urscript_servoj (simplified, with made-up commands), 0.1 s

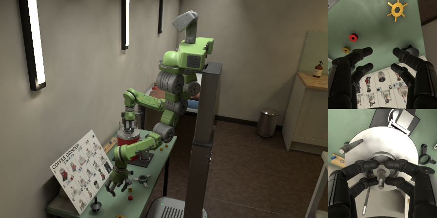R joints -34 -22 55 80 123 143 37, 383 7 929, 3 2 -100, -50 86 0, 9, tips 19 -13 130, 18 11 129, -18 12 130, -18 -14 131. L joints 67 -25 49 74 150 122 -47, 260 481 841, 18 -10 -98, 49 87 0, 38, tips 19 27 146, 18 -27 147, -18 -27 147, -18 26 147. Torso joints 788. Base. Camera -216 1537 1811, 21 -89 -40, -96 -26 7
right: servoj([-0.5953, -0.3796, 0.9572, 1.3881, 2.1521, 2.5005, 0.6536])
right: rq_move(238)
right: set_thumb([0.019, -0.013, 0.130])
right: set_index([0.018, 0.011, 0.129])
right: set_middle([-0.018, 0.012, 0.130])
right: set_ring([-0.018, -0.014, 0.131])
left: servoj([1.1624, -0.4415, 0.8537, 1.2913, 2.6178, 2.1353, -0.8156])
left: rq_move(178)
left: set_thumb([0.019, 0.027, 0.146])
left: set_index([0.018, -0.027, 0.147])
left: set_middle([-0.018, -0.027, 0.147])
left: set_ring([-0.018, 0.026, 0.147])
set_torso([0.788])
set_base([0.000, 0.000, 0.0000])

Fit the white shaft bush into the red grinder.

right: servoj([-0.5954, -0.3802, 0.9574, 1.3889, 2.1516, 2.5007, 0.6536])
right: rq_move(241)
right: set_thumb([0.019, -0.013, 0.131])
right: set_index([0.018, 0.010, 0.129])
right: set_middle([-0.018, 0.010, 0.130])
right: set_ring([-0.018, -0.013, 0.131])
left: set_ring([-0.018, 0.027, 0.147])
